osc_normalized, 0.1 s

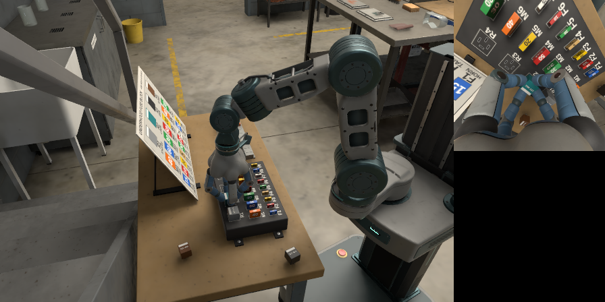R 484 -156 73, 3 2 -100, 28 96 3, 21, tips 0 -20 156, 20 0 156, 0 20 156, -20 0 156. Base. Camera 760 437 745, -33 -71 -62, -89 46 -5

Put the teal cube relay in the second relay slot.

[0.001, 0.000, 0.021, 0.000, 0.000, 0.000, 0.92, 0.000, -0.062, 0.043, 0.092, 0.000, 0.077, 0.000, 0.099, 0.086, -0.093, 0.000, 0.079, 0.000, 0.000, 0.000]
